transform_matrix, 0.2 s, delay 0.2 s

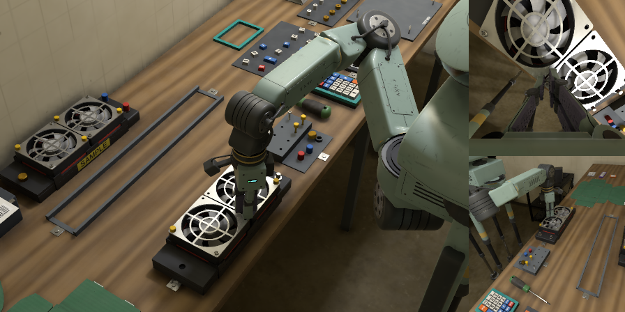R 507 109 79, 0 1 -100, 71 -70 0, 7. Base. Camera 20 813 1025, 43 -59 -68, -80 -60 1
matrix: 0.699 0.715 0.003 0.507 0.715 -0.699 0.007 0.109 0.007 -0.002 -1.000 0.079; gripper: 0.007
base: 0.000 0.000 0.000

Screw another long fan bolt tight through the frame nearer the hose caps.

matrix: 0.981 -0.196 -0.002 0.508 -0.196 -0.981 -0.001 0.102 -0.001 0.001 -1.000 0.079; gripper: 0.000
